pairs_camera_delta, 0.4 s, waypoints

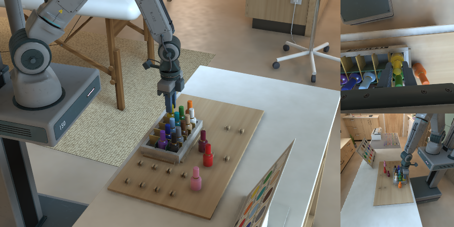R 2 -23 1730, 2 83 56, 40 -52 75, 21. Base. Camera 1043, -3 -83 -56

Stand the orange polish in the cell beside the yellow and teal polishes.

position x=+0 y=-6 z=-3 grip=+5 | base forward=+0 left=+0 turn_left=+0.0
